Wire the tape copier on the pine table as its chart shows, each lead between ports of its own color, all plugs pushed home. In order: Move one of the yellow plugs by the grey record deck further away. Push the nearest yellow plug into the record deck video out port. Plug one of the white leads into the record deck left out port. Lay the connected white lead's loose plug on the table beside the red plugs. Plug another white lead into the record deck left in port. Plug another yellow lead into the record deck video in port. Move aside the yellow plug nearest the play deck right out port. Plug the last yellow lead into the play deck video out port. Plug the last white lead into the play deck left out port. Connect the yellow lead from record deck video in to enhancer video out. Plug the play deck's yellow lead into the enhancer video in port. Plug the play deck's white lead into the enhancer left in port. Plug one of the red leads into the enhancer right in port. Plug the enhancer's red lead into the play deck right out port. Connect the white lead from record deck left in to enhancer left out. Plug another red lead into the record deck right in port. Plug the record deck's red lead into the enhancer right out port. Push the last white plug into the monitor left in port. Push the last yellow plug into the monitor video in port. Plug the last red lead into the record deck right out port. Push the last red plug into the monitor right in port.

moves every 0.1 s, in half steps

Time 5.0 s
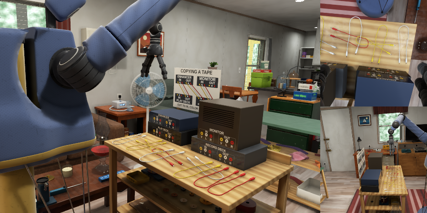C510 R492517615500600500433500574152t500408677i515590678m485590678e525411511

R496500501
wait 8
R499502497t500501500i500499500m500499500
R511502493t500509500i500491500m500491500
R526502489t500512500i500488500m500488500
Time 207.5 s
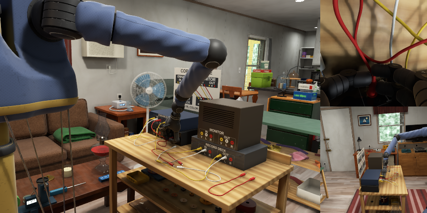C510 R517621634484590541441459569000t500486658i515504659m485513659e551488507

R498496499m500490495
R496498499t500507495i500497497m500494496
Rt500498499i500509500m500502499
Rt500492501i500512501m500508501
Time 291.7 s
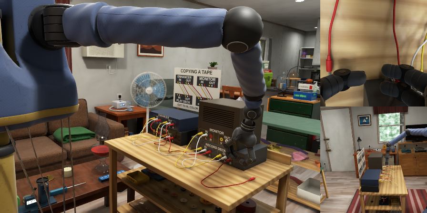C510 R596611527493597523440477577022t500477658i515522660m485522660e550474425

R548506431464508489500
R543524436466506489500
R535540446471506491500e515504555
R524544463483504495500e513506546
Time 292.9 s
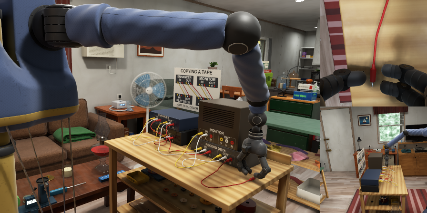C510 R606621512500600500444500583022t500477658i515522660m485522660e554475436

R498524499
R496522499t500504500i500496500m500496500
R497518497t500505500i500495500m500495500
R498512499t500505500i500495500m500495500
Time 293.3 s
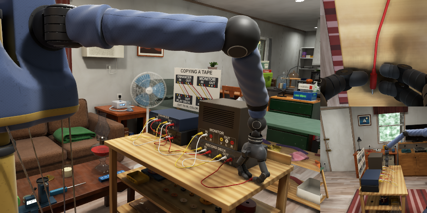C510 R606626512500600500444500583015t500481658i515518660m485518660e554477438

R498506499t500503500i500495500m500495500
Rt500503500i500495500m500495500
Rt500503500i500495500m500495500
Rt500503500i500495500m500495500
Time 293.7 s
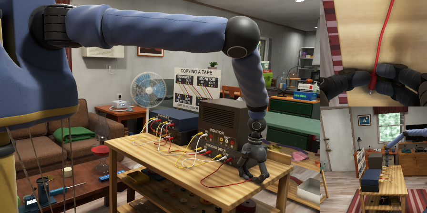C510 R606627512500600500444500583006t500484659i515512660m485513660e554478438

Rt500499500i500495500m500500501
Rt500501499i500499499m500499499
Rt500504498i500498498m500497498
hold
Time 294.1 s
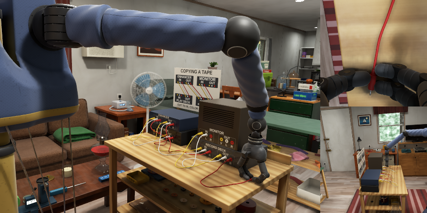C510 R606627512500600500444500583005t500484658i515511660m485512660e554478438

hold
hold
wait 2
R496498501
hold
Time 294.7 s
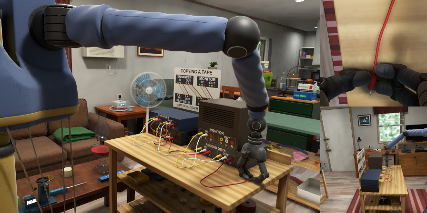C510 R606627512500600500444500583005t500484658i515511660m485512660e554478438

R498498499
hold
hold
R496482501t500505497i500496498m500495498
R495464503t500507496i500494497m500493497
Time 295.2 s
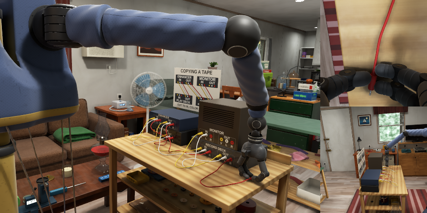C510 R606625512500600500444500583004t500485658i515511660m485512660e554477438

R492440506
R486422510t500507496i500494497e496468484
R484406518i500494497
R480400523502498501500t500507497
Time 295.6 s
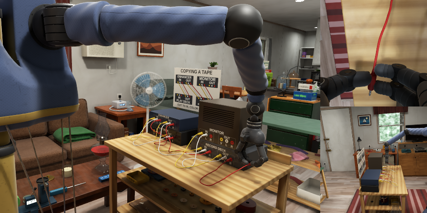C510 R604607515501600501444500583003t500485658i515510660m485511660e553471432

R477400526503498503500t500504498i500497498m500496498
R472406531503498503500t500503499i500498499m500497499
R459430550506496506500e500476500
R444458566512494508500e502484513
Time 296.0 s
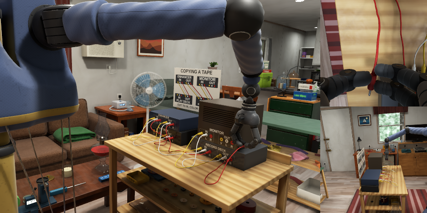C510 R597589524498600506442494581003t500485658i515511660m485511660e551466428

R436480579515494511500
R433494582517494512500t500505498i500496499m500496498
R433502582517492512500
R433500582520492510500i500495497m500495497
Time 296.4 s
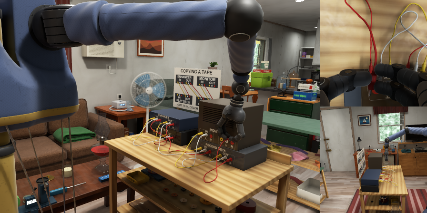C510 R585588539491598516439482577003t500485658i515510660m485511660e552466431

R431500581520492510500t500506497m500494497e505504516
R430502583519492512500
R432504586519494512500t500507496i500494497m500493497
R433510582519494512500
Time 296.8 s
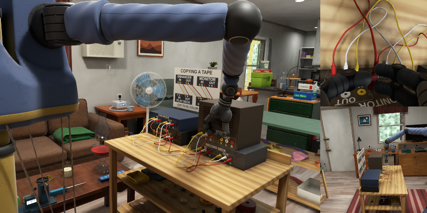C510 R569588560481594529437466570003t500485658i515510660m485511660e554468436

R446522573516494509500e507516531
R462534562510496507500
R483538541507498504500t500508495i500493496
R499532523
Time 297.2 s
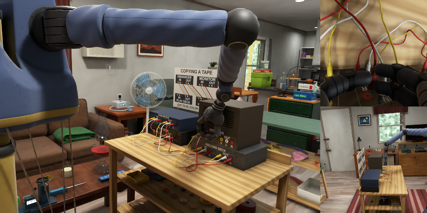C510 R563595571477591534437459566003t500485659i515510660m485511660e555472444

R503522505
R500508500
hold
hold
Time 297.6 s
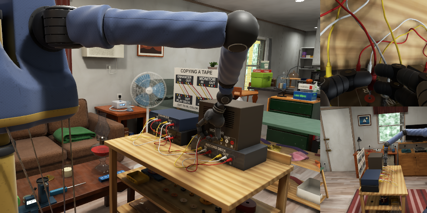C510 R563597572476591535437458566003t500485659i515510660m485511660e556473445

hold
R499500502
R499500504500498500500
R501500504
R505500506501498498500
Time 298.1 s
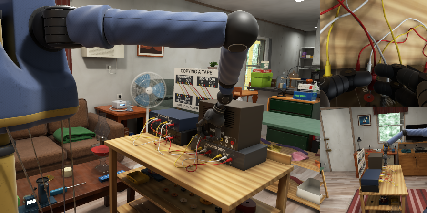C510 R564597572476591535437458565003t500485659i515510660m485511660e556473446

R506500506
R503498503503502499500
R502494501503502497500
R503494499504502495500
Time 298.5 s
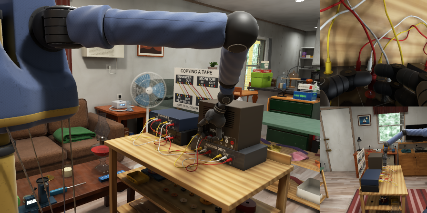C510 R565597573477591536436458565002t500485659i515510660m485511660e556473445

R502494501
R503494505
R506496508501502498500
R506496508
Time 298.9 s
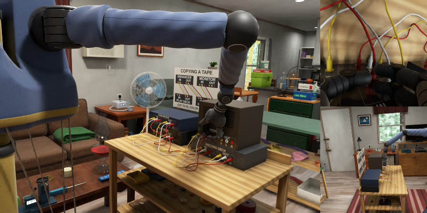C510 R566596573479591537436459565003t500485659i515510660m485511661e556473445

hold
hold
hold
R497498501t500508495i500495497
R496498501t500504497i500499498m500498497
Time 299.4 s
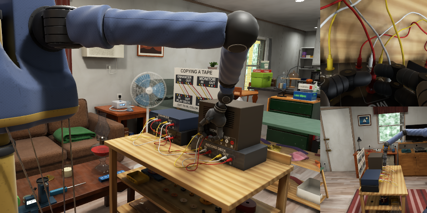C510 R567596574479591537437459565003t500485659i515509660m485511661e556473445

R492502500503502499500t500499499i500505500m500504499
R489506496503506497500t500497500i500507501m500506500
R487510494503508497500t500496500i500507501m500506500
R487512494503508497500i500504500
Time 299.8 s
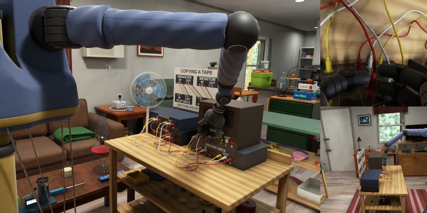C510 R565597573482590539438459567011t500482659i515516660m485516660e555474442

Rm500501500
R496502499
hold
Rt500506500i500495500m500495500
hold
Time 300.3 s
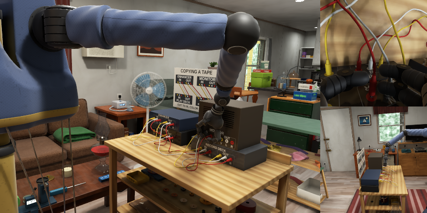C510 R565598573483590540439459568011t500482659i515516660m485516660e555475441

Rm500495500
Rt500499500i500495501m500500499
Ri500495500m500500499
Ri500495500
